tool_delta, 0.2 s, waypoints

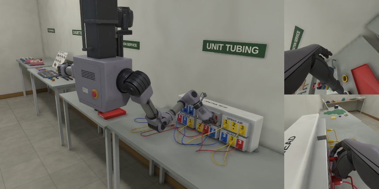R 471 606 1309, 55 78 29, 26 17 -95, 0, tips 8 44 105, 22 62 111, 5 45 63, -12 43 57, -28 40 51. L -228 433 1799, -18 94 30, -60 14 -79, 96, tips 15 12 123, 26 -105 124, 5 -106 125, -16 -106 122, -40 -102 103. Base. Camera 730, 0 31 95, 100 -1 0

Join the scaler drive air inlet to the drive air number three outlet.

R498503497501500499500t505492501i499495498m500497509r500498507l501498505 L500497499500500500500 B500500500
